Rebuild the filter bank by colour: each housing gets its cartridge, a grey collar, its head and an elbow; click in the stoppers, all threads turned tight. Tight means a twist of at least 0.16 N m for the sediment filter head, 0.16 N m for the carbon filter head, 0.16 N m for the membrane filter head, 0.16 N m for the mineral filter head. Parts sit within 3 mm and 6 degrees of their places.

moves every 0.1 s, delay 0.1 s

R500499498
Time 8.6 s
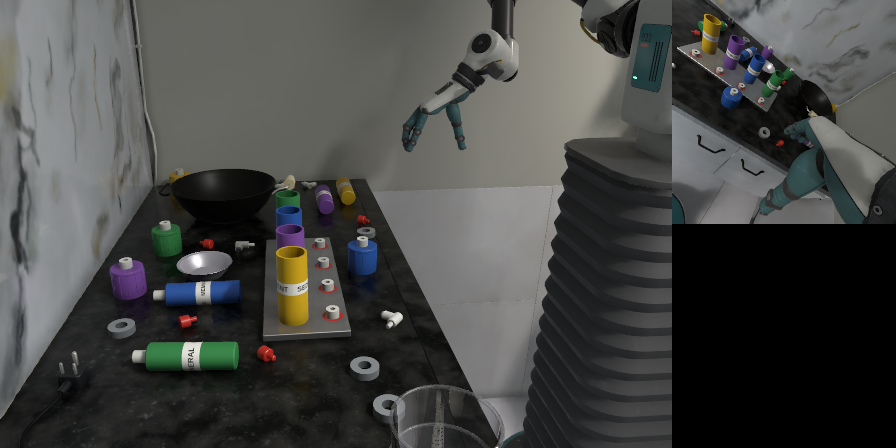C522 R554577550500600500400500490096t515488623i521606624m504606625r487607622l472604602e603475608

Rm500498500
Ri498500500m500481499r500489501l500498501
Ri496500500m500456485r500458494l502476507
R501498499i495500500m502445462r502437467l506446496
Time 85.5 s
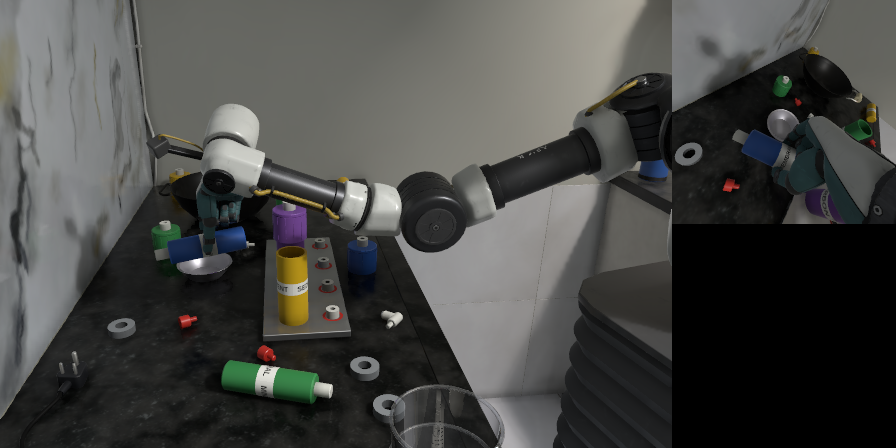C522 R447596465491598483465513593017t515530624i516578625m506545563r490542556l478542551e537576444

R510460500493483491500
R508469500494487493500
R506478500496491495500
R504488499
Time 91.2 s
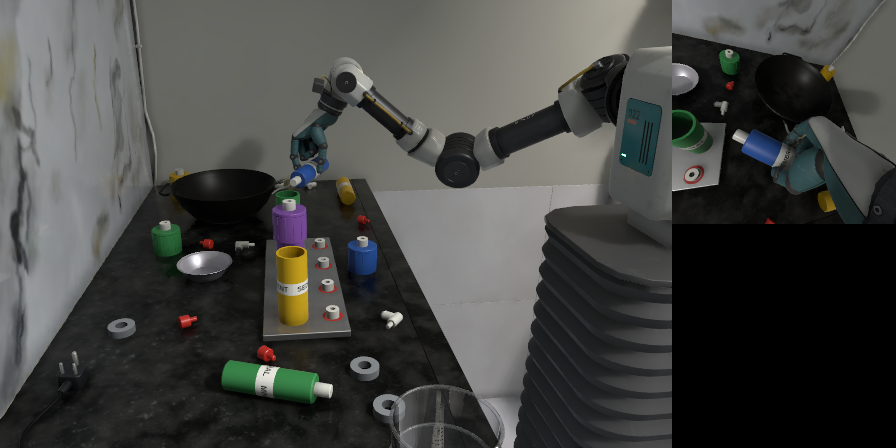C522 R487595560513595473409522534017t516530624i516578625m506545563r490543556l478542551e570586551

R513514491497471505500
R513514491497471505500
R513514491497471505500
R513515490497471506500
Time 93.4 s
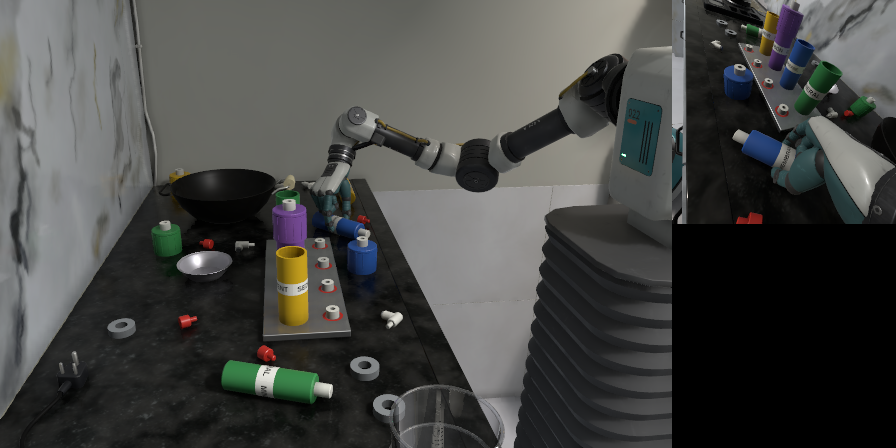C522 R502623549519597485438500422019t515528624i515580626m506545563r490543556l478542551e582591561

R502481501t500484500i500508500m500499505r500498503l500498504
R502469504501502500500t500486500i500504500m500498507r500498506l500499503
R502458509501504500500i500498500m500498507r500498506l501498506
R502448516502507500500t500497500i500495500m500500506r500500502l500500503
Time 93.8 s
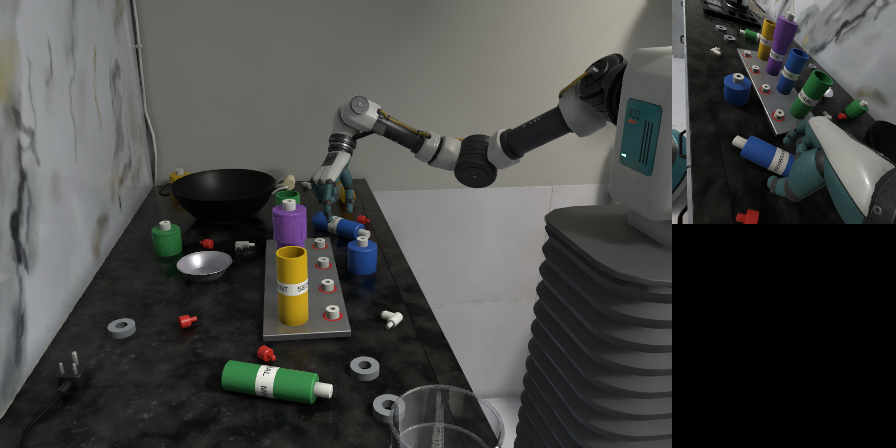C522 R502614551519597485437500423036t515514624i515586626m506543568r490541560l478541554e582589563

R503443522502509500500t500498500i500497500m500500504r500500502l500500503
R503441528503511500500m500501503r500500502l500500502
R504444531503512500500
R504448537503514500500m500500501r500500502
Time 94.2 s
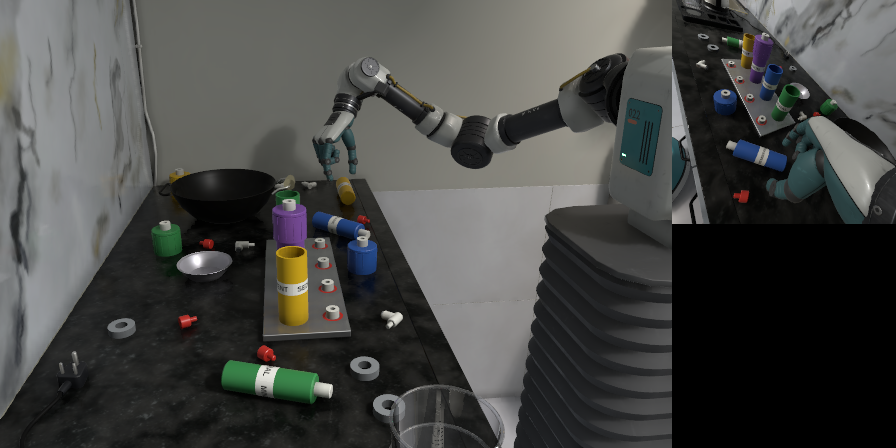C522 R502593560517598486427503431036t515511624i515582626m506544573r490541563l478540558e581580570

R505453543504516500500r500500502l501500501
R506464550505519501500
R507475554506520502500l500499501
R508494558507520503500l500499501
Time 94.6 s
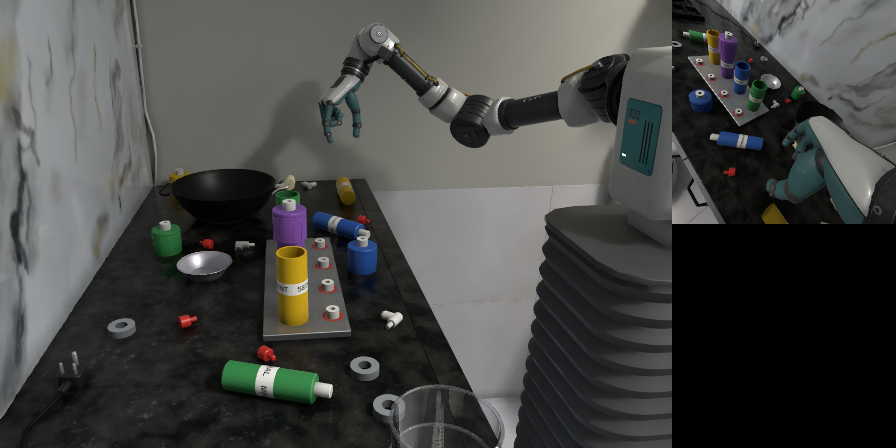C522 R503576579513598488413505451036t515511624i515582626m506543574r490541566l479540559e582569577

R509510557507519504500
R508527552507517504500
R507538545506515504500
R506548537506512504500
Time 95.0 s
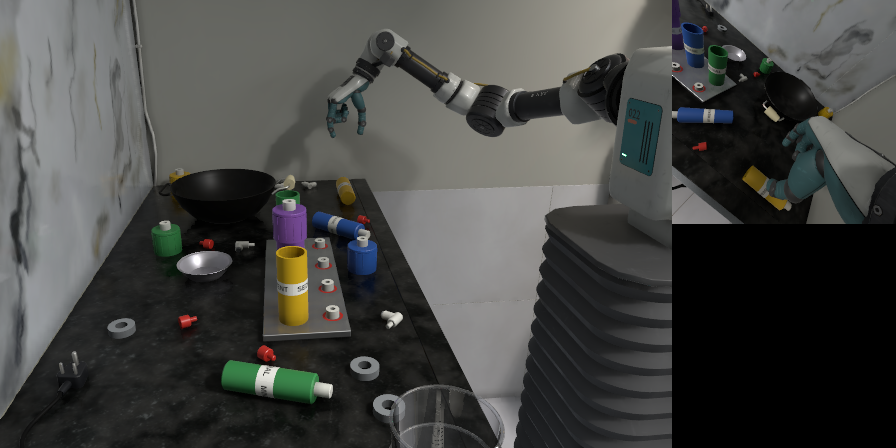C522 R505582601506600494403504474036t515511624i515582626m506543574r490541566l479539560e593565585

R505551529505510504500
R504548522504507503500
R503541515503505503500
R502531508502503502500
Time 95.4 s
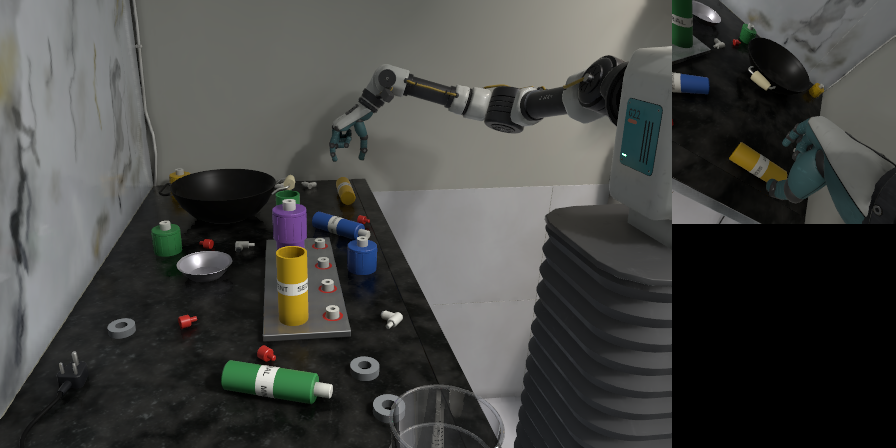C522 R507602613501600499401501487036t515511624i515582626m506543574r490541566l479539560e604565590

R502522502
R501510499
hold
R501498499
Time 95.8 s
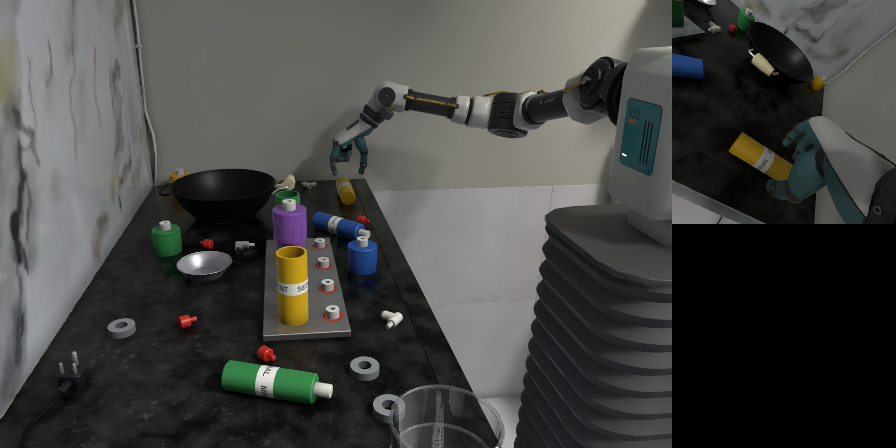C522 R507611615500600500401500489036t515511624i515582626m506543574r490541566l479539560e605568589

hold
hold
R500505497t500503500i500498500
R498512494t500510499i500491499m500500498r500500499l500500498
R497521493t500504500i500496500m499500500r500499500l501500500
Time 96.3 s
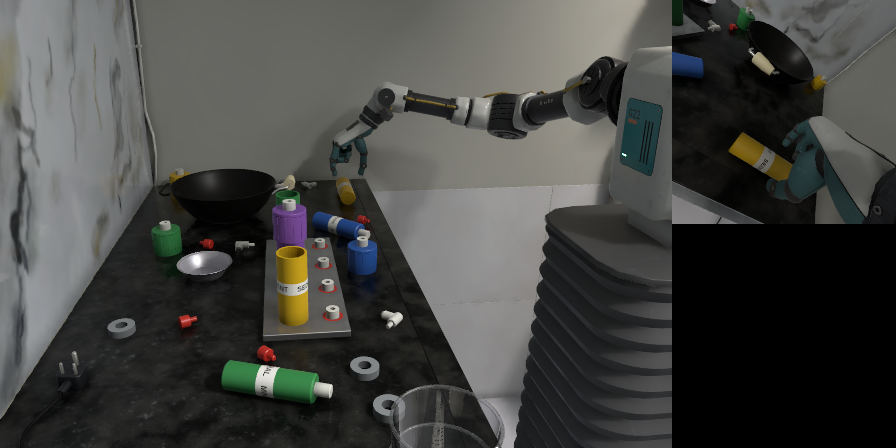C522 R506612615500600501401500489034t515513624i515581626m506543574r490541566l479539560e605569589

R497523494t500510499i500490499m500500498r500500498l500501498
R498522495500499500500t500503500i500496500m500500501r500500501l500500501
R499516496i500496500
R501508498t500502501i500497501
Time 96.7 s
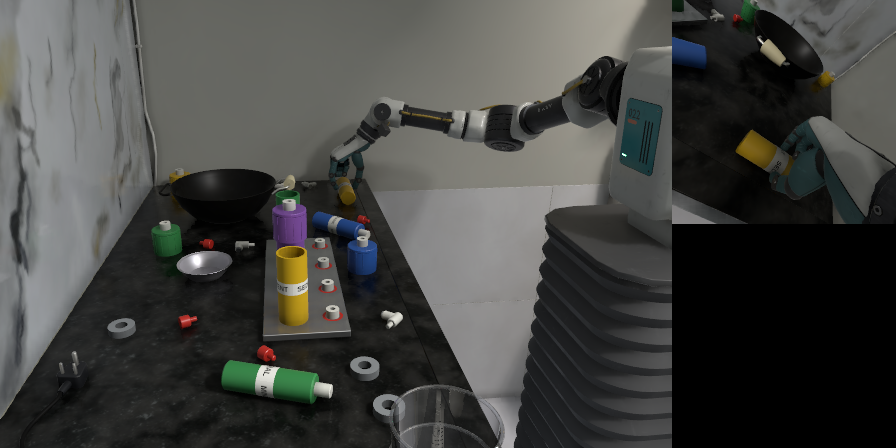C522 R505621613500600500401500488021t515521624i515572625m506543573r490540565l479539559e603575586

Rt500503500i500497500
Rt500511498i501488497m500500498r500500498l500501498
Rt501518495i502480494m500500497r500500497l501500497
Rt502520495i503480494m500500497l501501497
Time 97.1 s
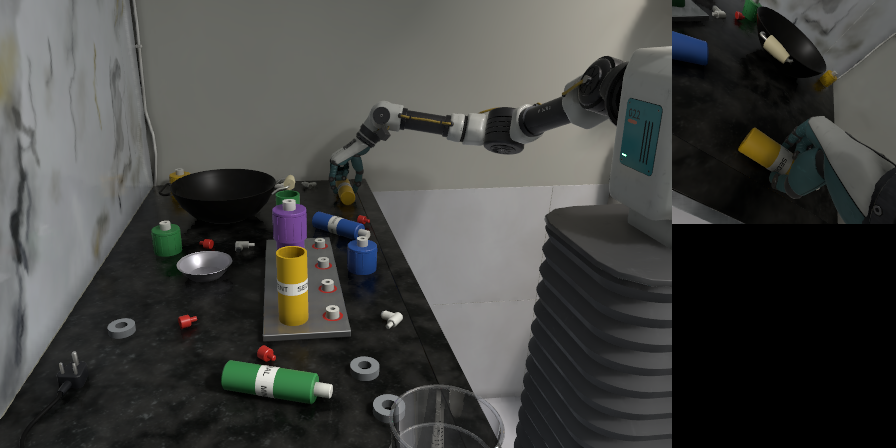C522 R505623612500600500401500488020t515522624i515571625m506543573r490540565l478539559e602576585

Rt502522494i503479494m500500497r500500497l501501497
Rm500500497r500500497
R501493498m500500497r500500497l500500498
R501485498m500500497r500500497l500500498
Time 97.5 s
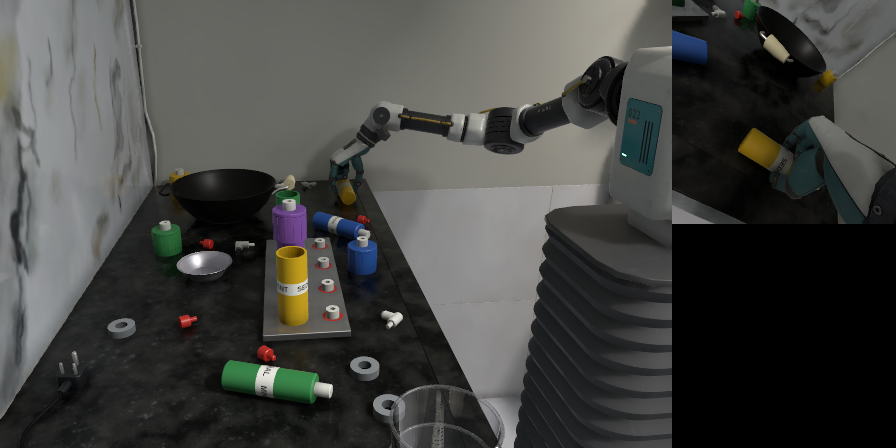C522 R505623613500600500401500488019t515522624i516571625m506543569r490540561l479540555e602576585

R499478500500503500500
R495476502500508500500m500500497r500501497l500501498
R489483503499516499500
R483496503499522498500
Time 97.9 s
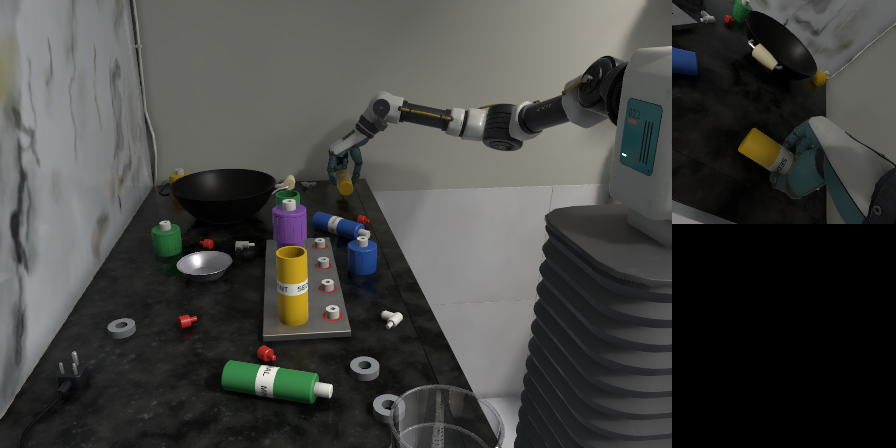C522 R503616613500600500400500495019t515522624i515571625m506543565r491541558l479541553e602575586

R477506499499526498500m500501498r499501499l500501498
R473507494500528499500
R471503487500528500500
R469497480501528500500m500501499r500501499
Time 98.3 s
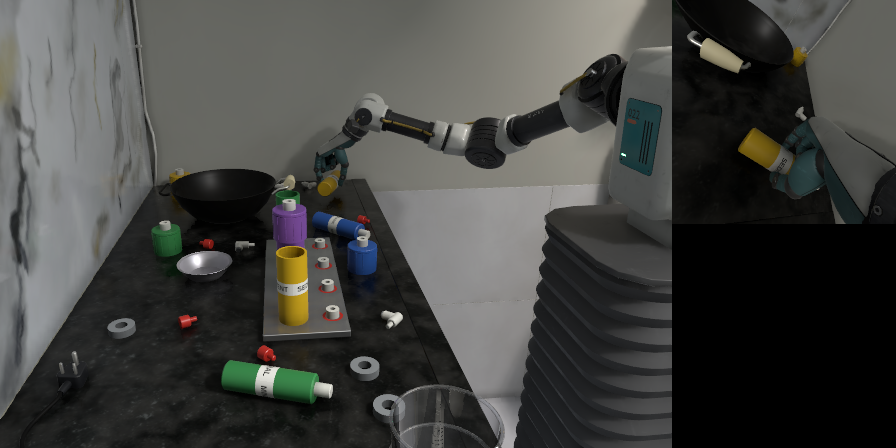C522 R494618613502600498405503530020t515522624i515571625m506544563r490542557l478542551e590582575

R469496476502525501500
R472499475503521501500
R481506481503515501500
R491512489
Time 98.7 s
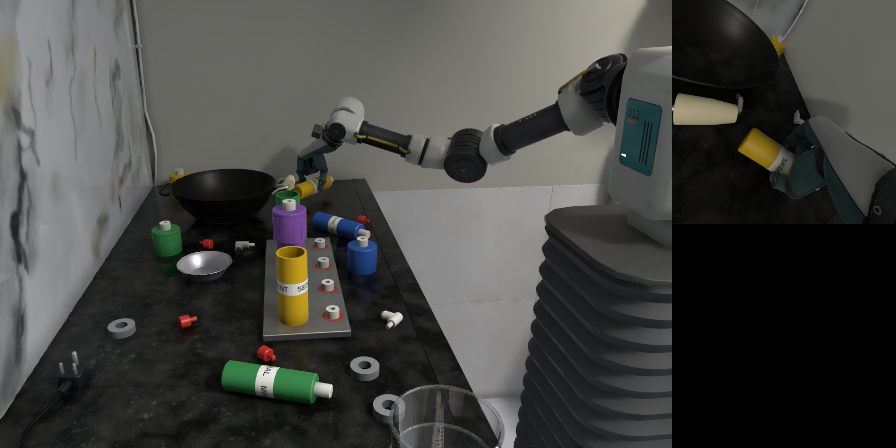C522 R482618604501600499419501559020t515522624i515571625m506545562r490542556l478542550e575585559

R499512497
hold
hold
hold
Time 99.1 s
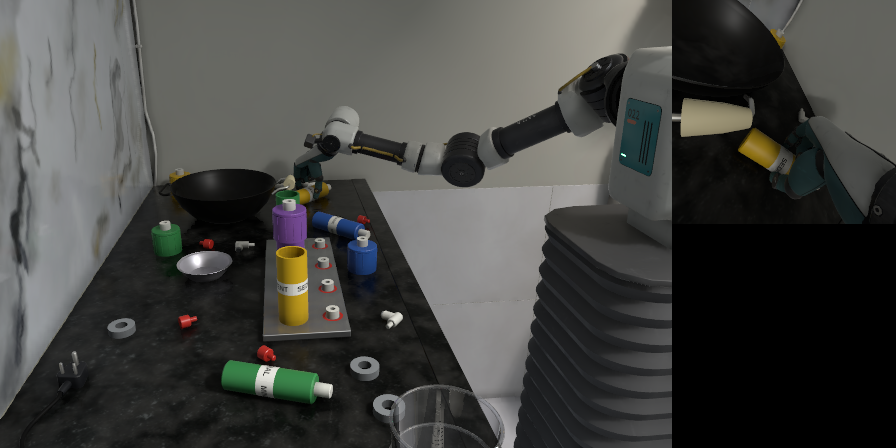C522 R480623603500600500422500562020t515522624i515571625m506545562r490542556l478542550e573586555

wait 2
Rt501511498i501489498
Rt499500500i500499500
R501496499t500498500i500502500
R501494499t500496500i500504500
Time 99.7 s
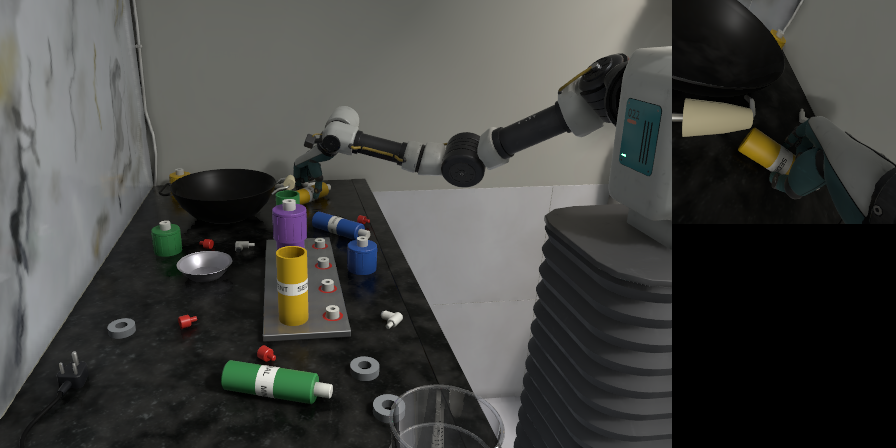C522 R480623603500600500421500562022t515522624i515572625m506545562r490542556l478542550e573586555

R502488499t500491500i500509500m500499503r500499502l500499501
R502480498500499501500m500499506r500497503l501498505
R503467496500496501500t500495500r500498506l500499504
R503454494501493501500i500501500m500500506r500499504l501498504
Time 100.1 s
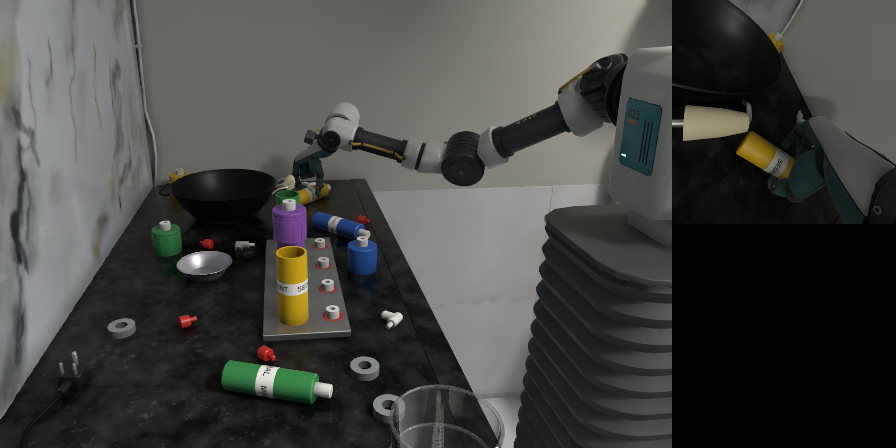C522 R480619603500600500421500562033t515514624i515580625m506544565r490541558l478541552e573586556

R505442490502488502500m500500506r500500503l500499504
R506437486503483503500t500506500i500495500m500499505r500500505l501499505
R509435478504477503500
R512440470505472503500i500495500
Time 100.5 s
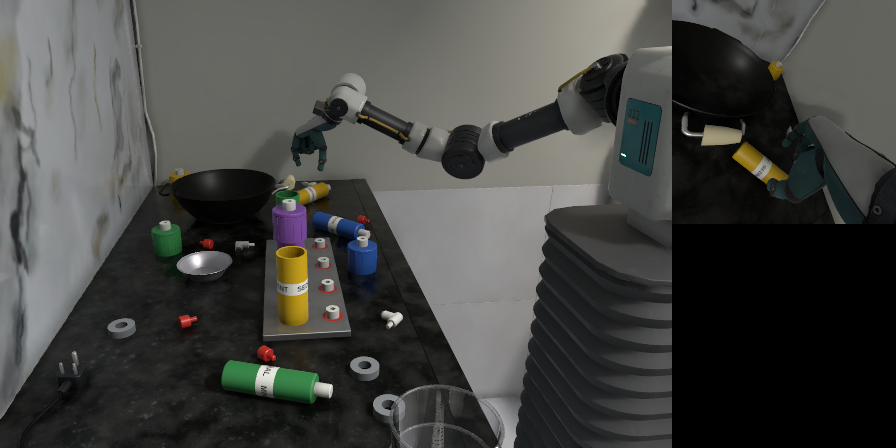C522 R482599599497600503413496549033t515513624i515580625m506544573r490540563l479539558e574582561

R516451459507467502500t500504500i500495500m500500501
R520463449508463502500t500504500
R525482442507462500500t501500500i499500500
R528497440507462500500t500505499i500494499m500500499r500500499l500500499
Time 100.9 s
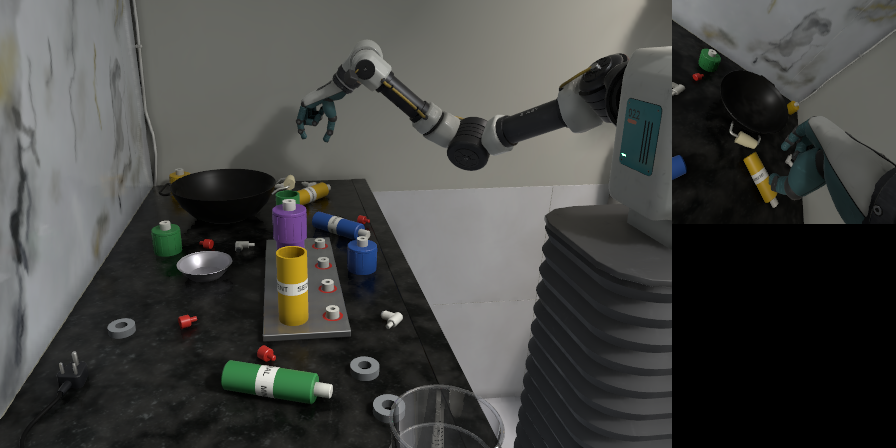C522 R487579585491599510401490507023t515520624i515573625m506543574r490540566l479539560e580580568

R531512441506465499500t500499500i500499500m500501500r500501500
R532522444505467498500t500508499i501492499m500500499r500500499
R533530447504470497500t500499500i500501500m500500501r500500501
R533536452503473498500t500499500
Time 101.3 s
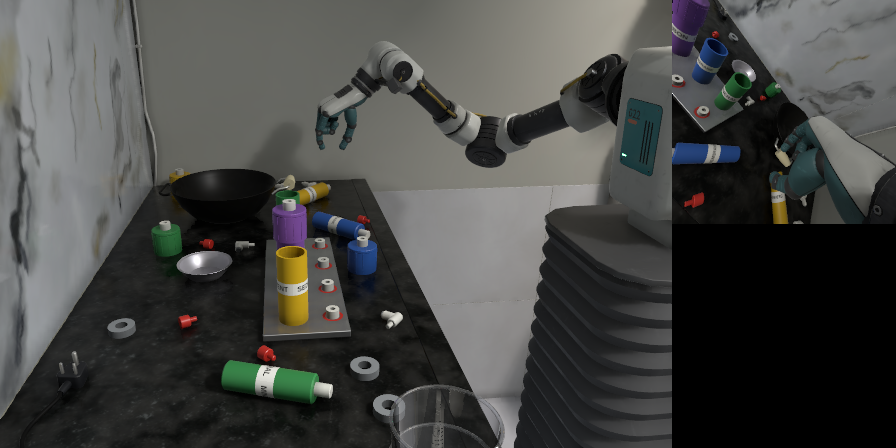C522 R499582563485598514409492459019t515522624i515570625m506544574r490540566l479539559e592581577

R533541456502476498500l500500501
R531543460502478497500
R526542466501481497500
R520537474501486498500
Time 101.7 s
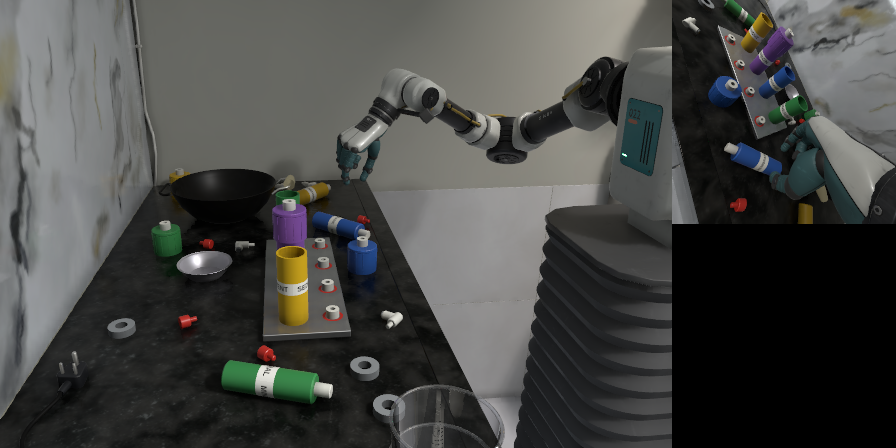C522 R512598546484598514428498431020t515522624i515571625m506543575r490540566l479539560e604583582

R512529485500492499500
R506522492500496500500
R501511497
R501504498
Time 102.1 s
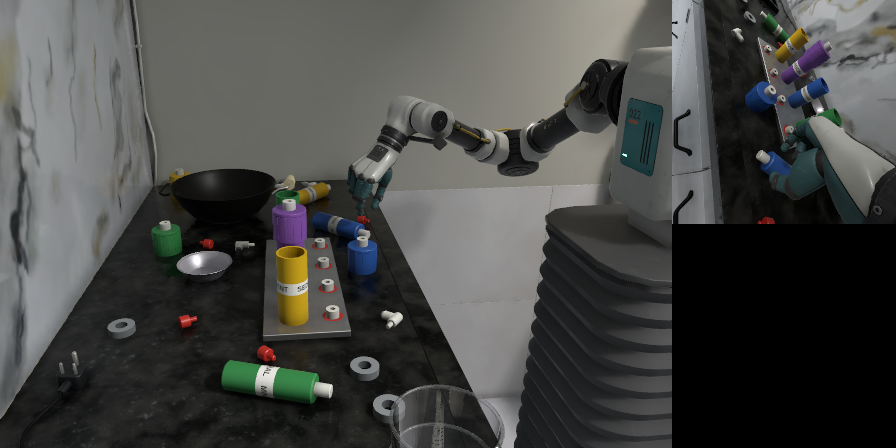C522 R518610539483598512438499421021t515521624i515571625m506543575r490540566l479539560e609589579

hold
hold
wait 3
R499499500
hold
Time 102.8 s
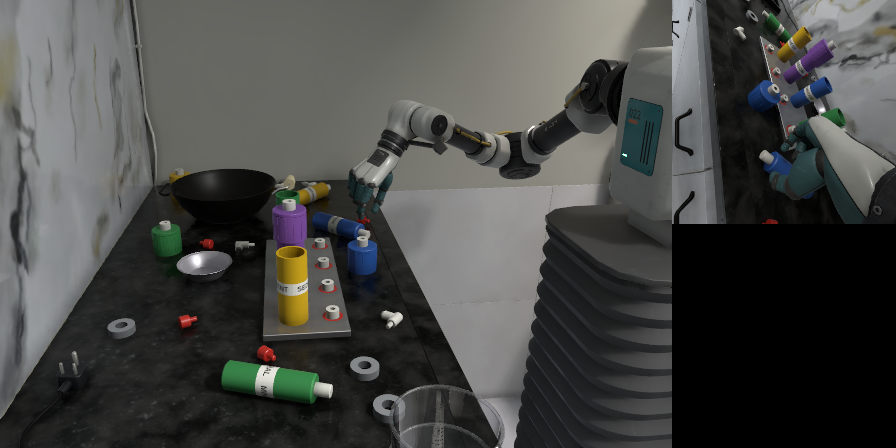C522 R518612539483598512438499421021t515521624i515571625m506543575r490540566l479539560e610590579

hold
R500498498
hold
hold
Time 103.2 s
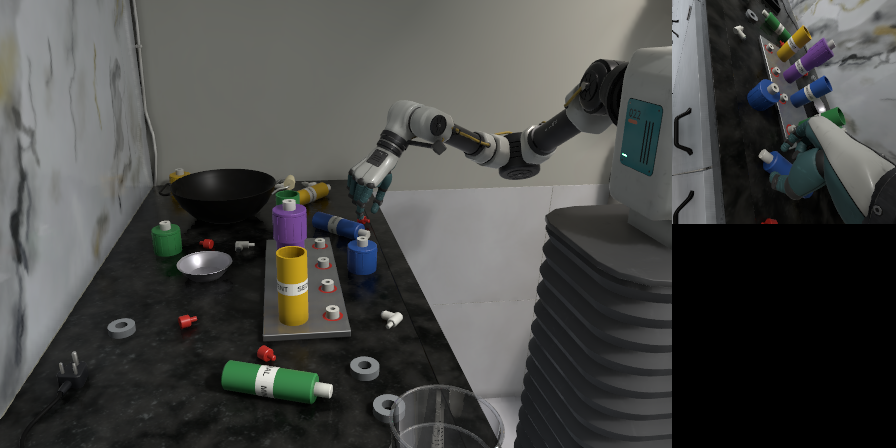C522 R517612539483598512438499421021t515521624i515571625m506543575r490540566l479539560e609591578

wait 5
R501501498502500503500t500503500i500498500
R502504496505500506500t501515497i501487497m500500498r500500498l500500498
R503507493509500510500t500505500i500496500m500500499r500500499l500500499
R503509491512500513500t501516496i502485496m500500498r500500498l500500498
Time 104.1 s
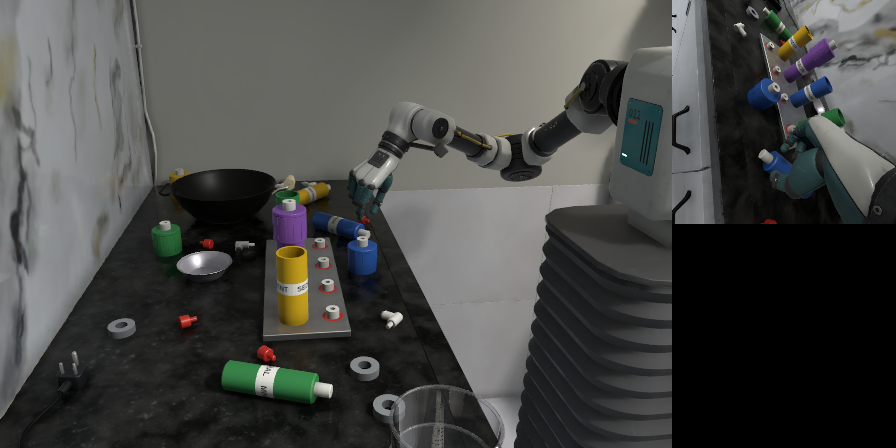C522 R517613539480597515438499421014t515526623i516567624m506543574r490540566l479539560e611592577

R503512491514500517500t499493502i499506502m500500501r500500501l500500501
R503514491515499518500
R503515492515500517500t499490502
R501514494513500515500t500504500i500497500
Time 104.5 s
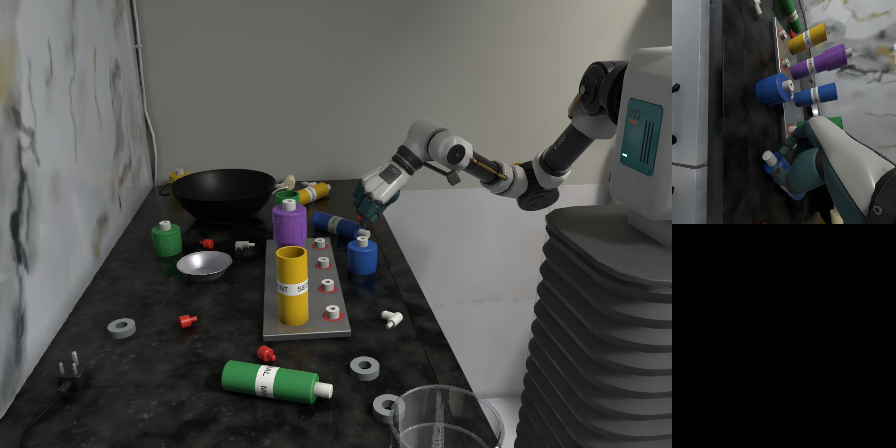C522 R518617536460586530439499421012t515528624i515566625m506543574r490540566l478539559e618607564

R498513498509500510500i500495500
R495512502505500505500t500506500i500495500
R496507503502500502500t500504500i500495500
Rt500503500i500495500
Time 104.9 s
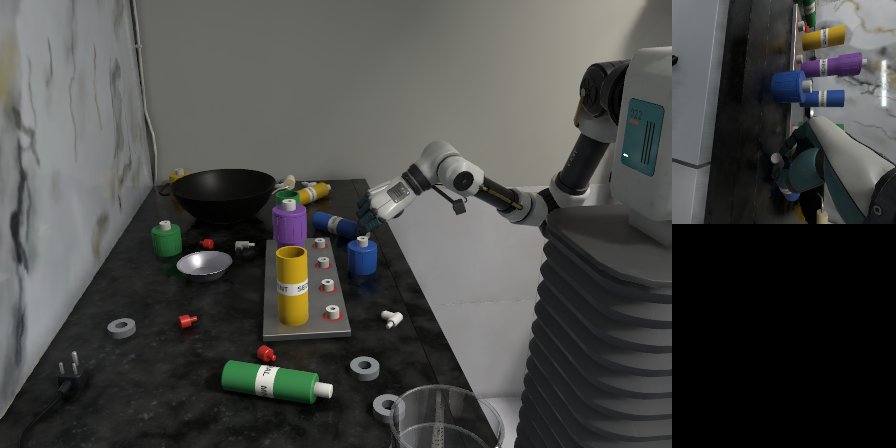C522 R517622536448575541439500421007t515531624i515564625m506543574r490540566l478539560e626617549

Rt500499500i500499500
Rt501514496i502486495m500500499r500500498l501500499
Rt503528488i505473487m500500497r500500497l501500497
Rt505537481i507466481r500500497
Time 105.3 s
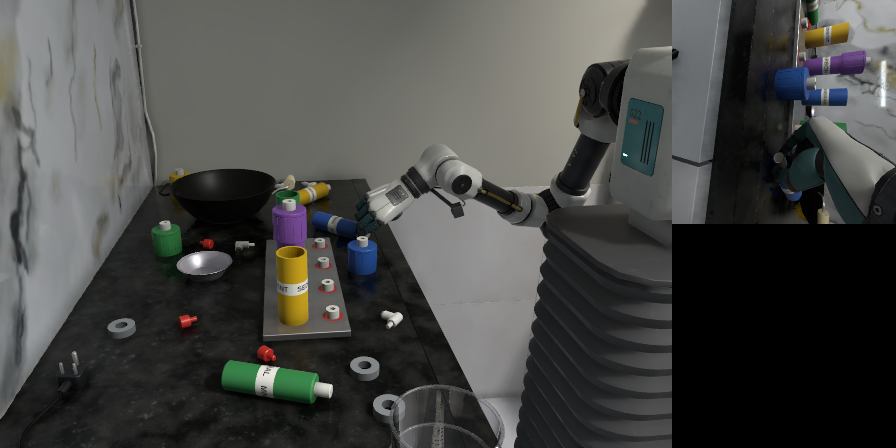C522 R516623536447574541439500421005t515532624i515561625m506543574r490540566l479539559e626617549

Rt505536482m500500497r500500497l501500497
Ri506465481m500500497r500500497
Rm500500497r500500497l501500498
Rm500500497r500500497l500500498
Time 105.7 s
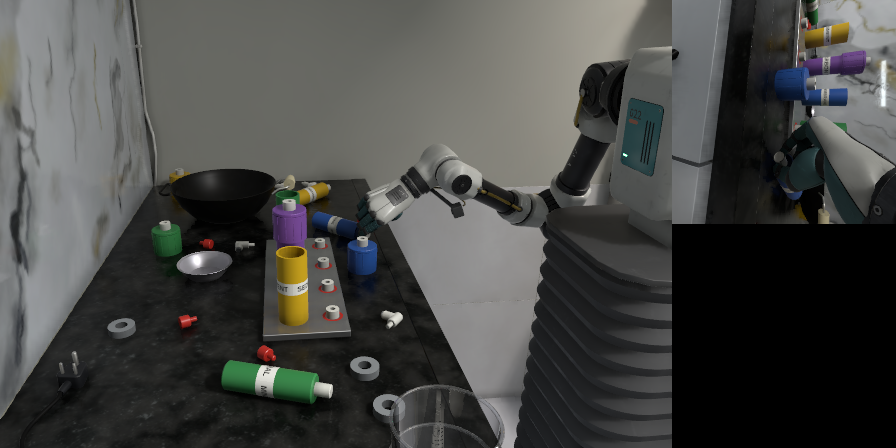C522 R516623536447574541439500421002t515534624i516560625m507544570r490540562l479539556e626617549

hold
R500493499m500500497r500501497l500500498
R499485499
R498471497498501499500m500500497l500501498
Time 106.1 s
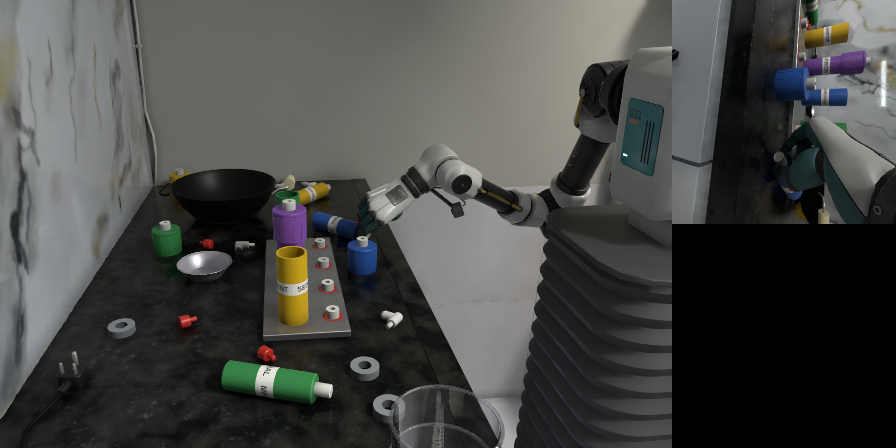C522 R516623536447575541439500421002t515535624i516560625m507544567r491540559l479539553e626617550

R496457495496501498500
R492445491491502496500m500501498r499501499l500501499
R487437488486503493500
R483434484481504491500
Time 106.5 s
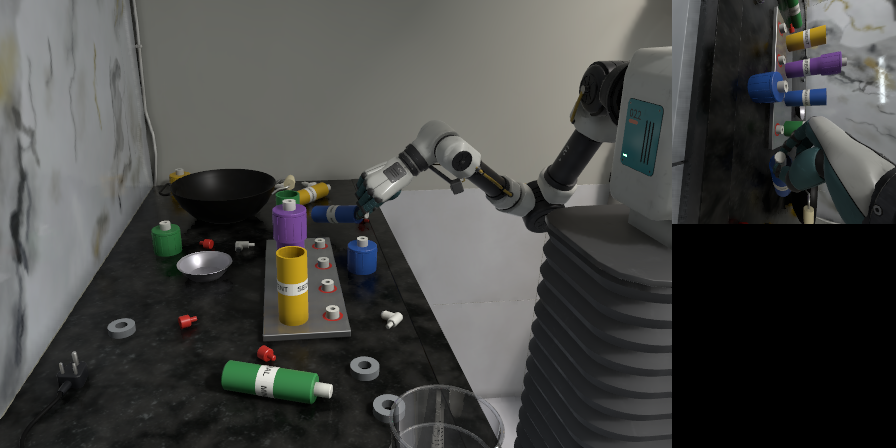C522 R515609535450578537438497422002t515534624i516560625m507544564r490541557l479540552e615613555

R480433481479505489500t506535482r500502499l500501499
R478434479476505488500
R477437478474505487500
R477441478473506487500
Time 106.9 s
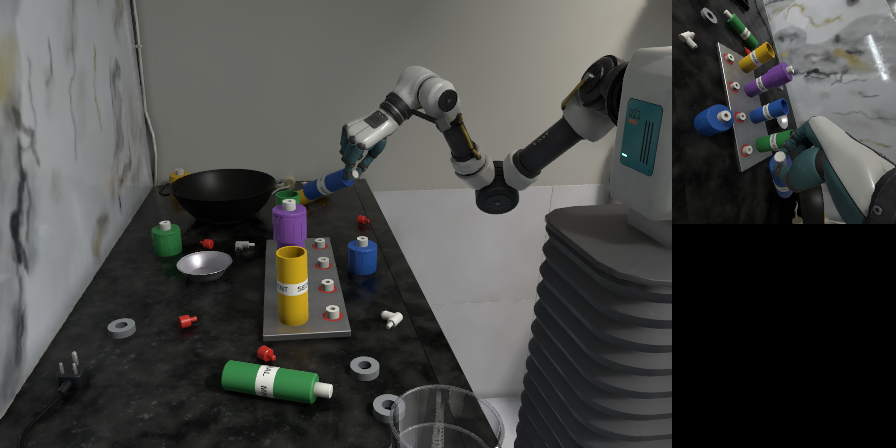C522 R508584527465592516432486428003t516535624i516560625m507545563r490543556l478541551e589601555

R478447478474506487500
R479454479474506487500
R479460480474506488500
R479467480475506488500
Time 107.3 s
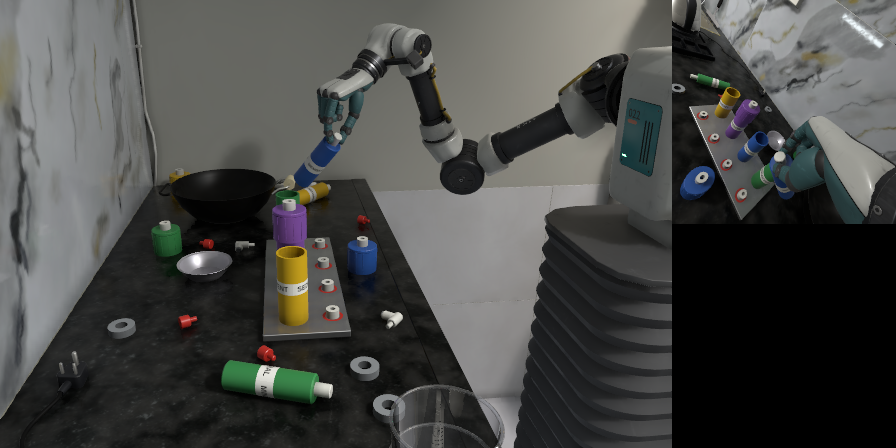C522 R499563517485597482422477441003t516535624i516560625m507545563r490543556l478541551e569587548

R478471479475506488500
R479478479474506488500
R479484479474506488500
R480495480475505488500
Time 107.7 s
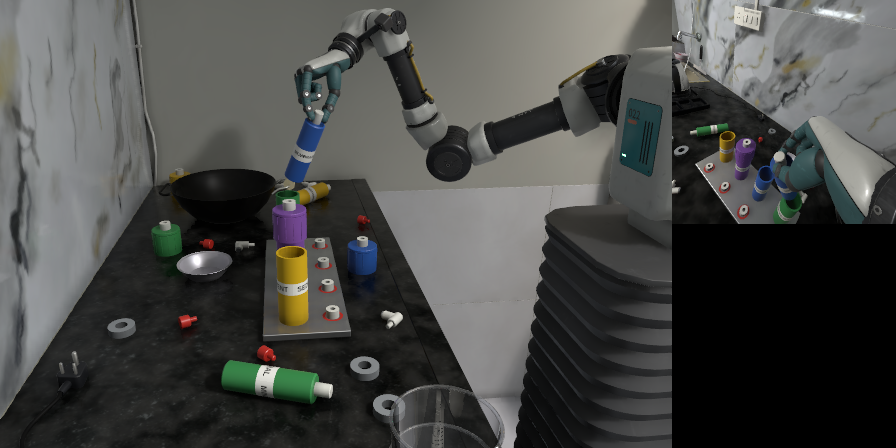C522 R491552508499587450414474456003t516535624i516560625m507545563r490543556l478541551e562579543

R482505481478505489500
R487514485483504492500
R494517491491503496500
R499514496
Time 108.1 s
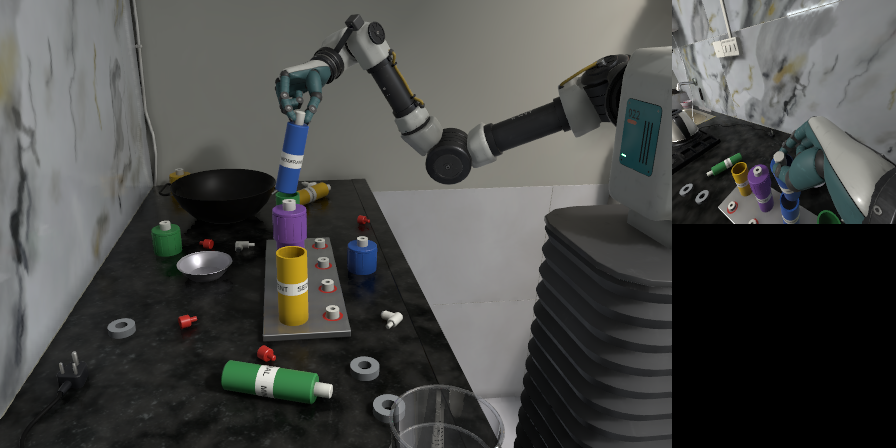C522 R484553500508567427407478470003t516535624i516560625m507545563r490543556l478541551e562581541

R502507499
R502501499500500501500
hold
hold
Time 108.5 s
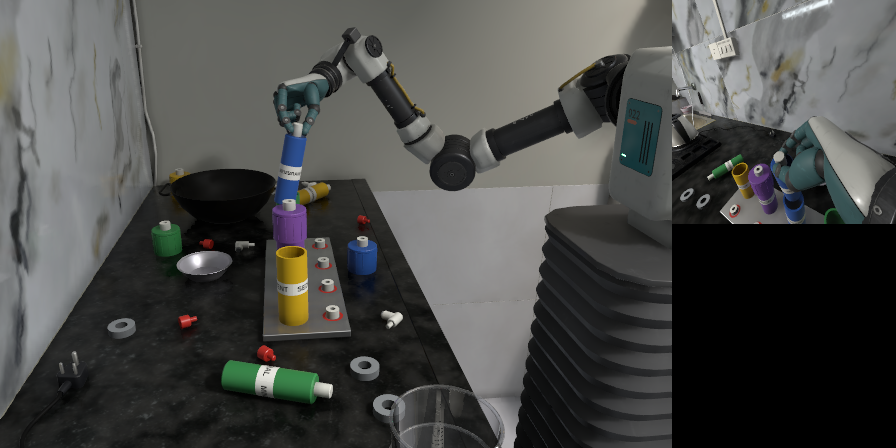C522 R483557499508565425407478471003t516535624i516560625m507545563r490543556l478541551e564584541

hold
hold
hold
R502497499
hold
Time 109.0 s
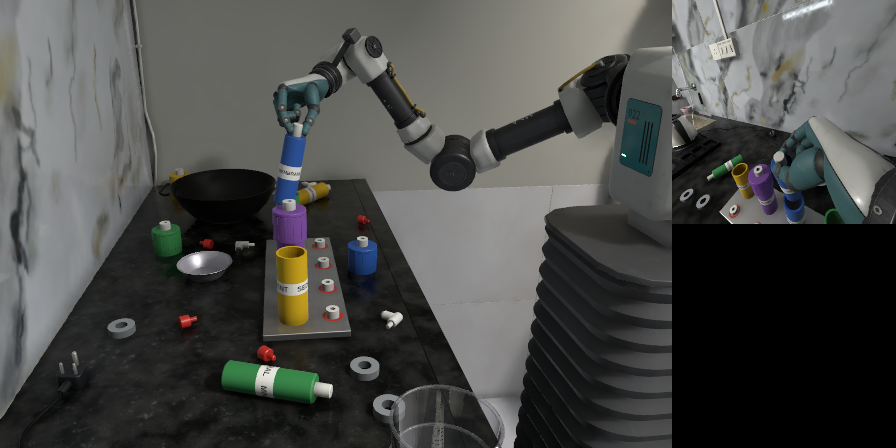C522 R483557499508565425407478471003t516535624i516560625m507545563r490543556l478541551e564584541

hold
hold
R502500499498500503500
R503503500497500506500
R504505500496500507500
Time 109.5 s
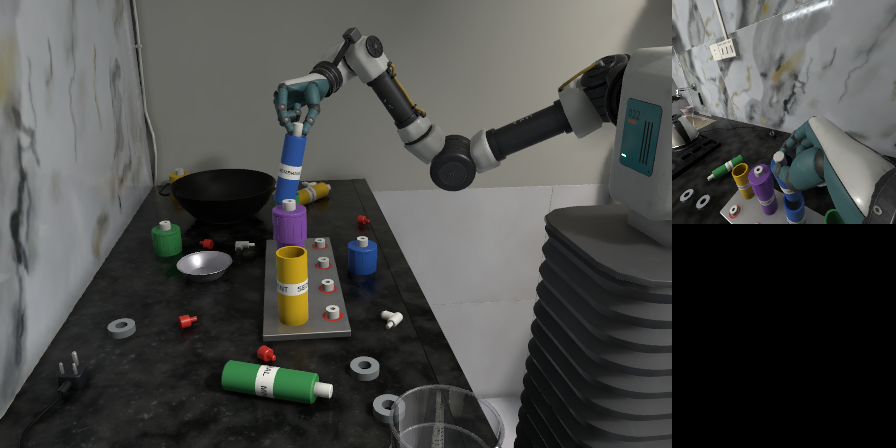C522 R483557499507565424407476471003t516535624i516560625m507545563r490543556l478541551e564585541

R504503500496499507500
R503504500498499505500
R503505499
R505504499
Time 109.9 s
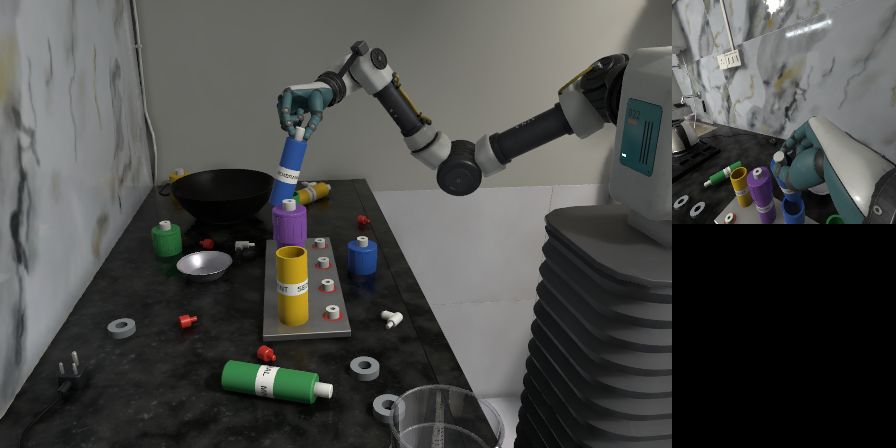C522 R484559500502562421410467472003t516535624i516560625m507545563r490543556l478541551e568588545

R507502500
R509500501
R508499501
R504500500500500498500
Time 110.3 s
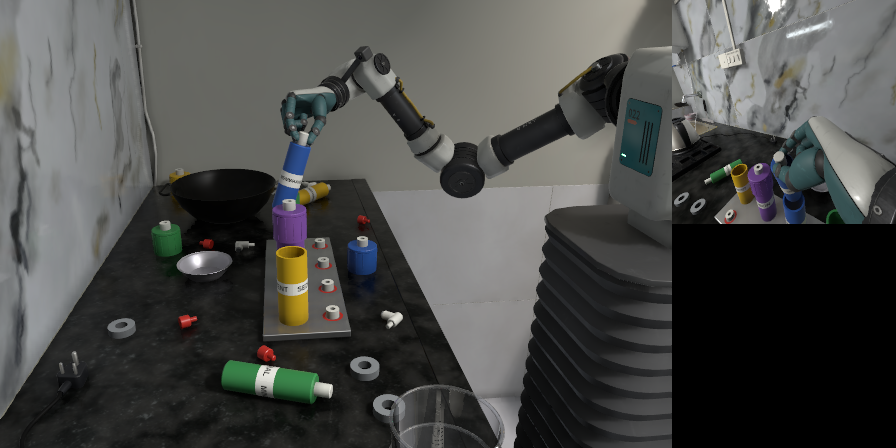C522 R486561500502562421410467472003t516535624i516560625m507545563r490543556l478541551e571590547

R498501498501500496500
R492501497502500494500
R489502495503500492500
R487503495503500490500
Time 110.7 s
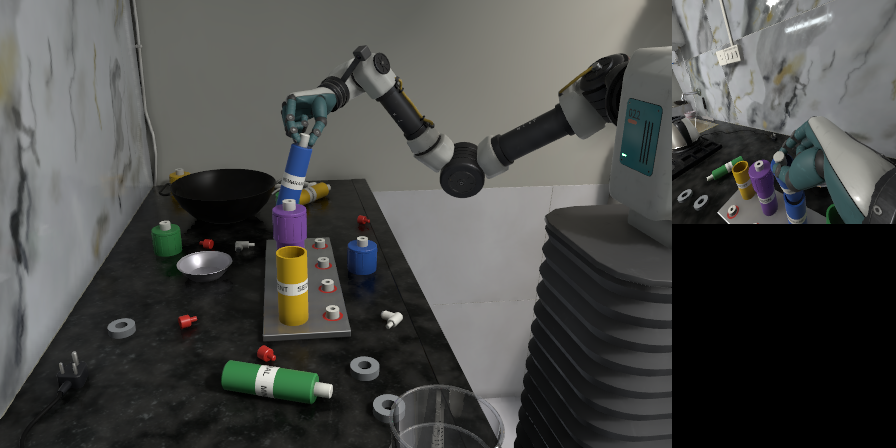C522 R486562500505562422409471472002t516535624i516560625m507545563r490543556l478541551e569589545

R486506494503500490500
R486509495503500491500
R488513495503500492500
R492514496503500494500
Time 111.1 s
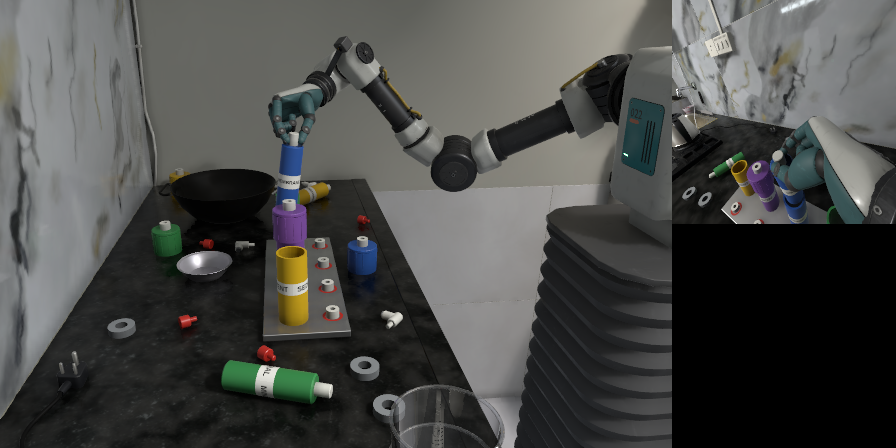C522 R481562499512564424406483471002t519535624i517560625m507545563r490543556l478541551e562583538

hold
hold
hold
R500507498501500498500
R501500499500500500500
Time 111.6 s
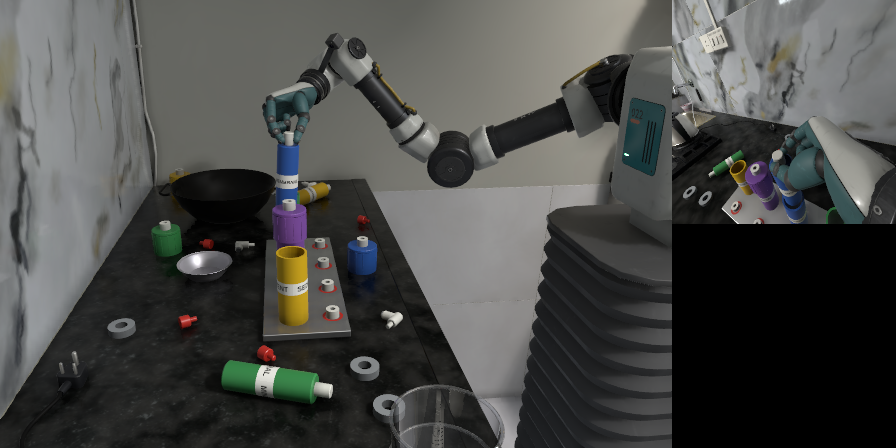C522 R479562498514564425405486471002t520534624i517560625m507545563r490543556l478541551e560581536

R505494499499500503500
R509490500498500507500
R513487501497500511500
R515487502497500513500
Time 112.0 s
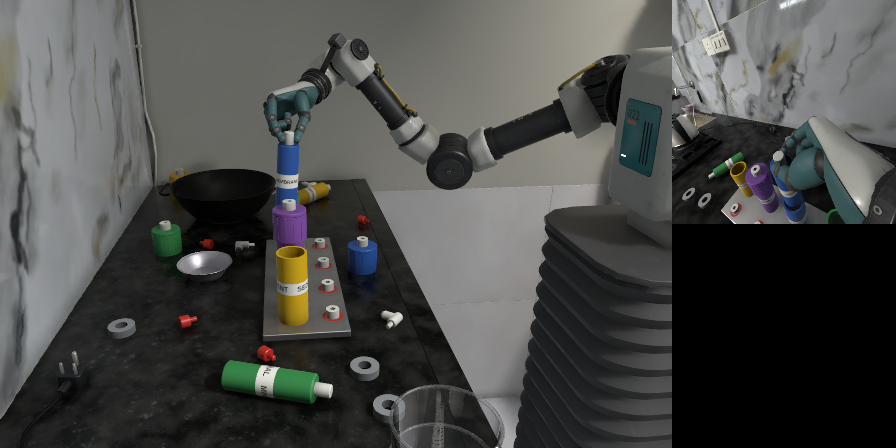C522 R480560498512564424406482471003t518534624i516560625m507545563r490543556l478541551e562583538

R513491501497500511500
R509494500498500507500
R505496499499500504500
hold
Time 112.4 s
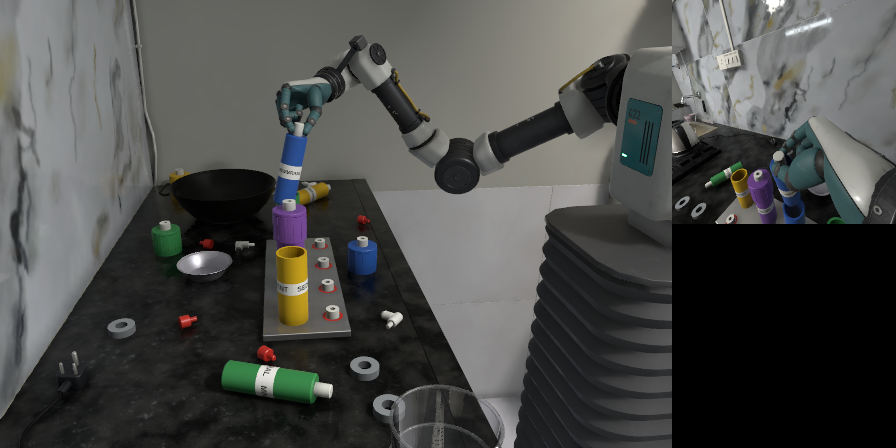C522 R484557499502562421410468472003t518534624i516560625m507545563r490543556l478541551e567587544

hold
R499503500502501499500
R498507500505501498500
R499508499504501498500
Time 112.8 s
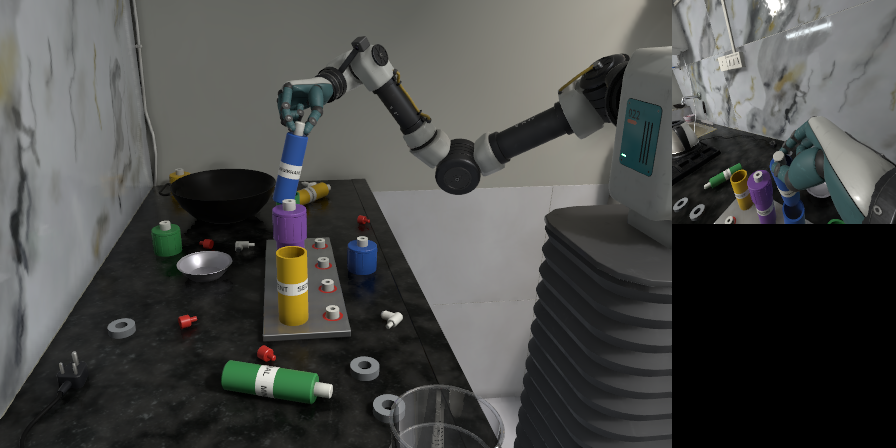C522 R484557500501562422410467472003t518534624i516560625m507545563r490543556l478541551e567587544

R501506499
R505505500
R507502501
R509500501
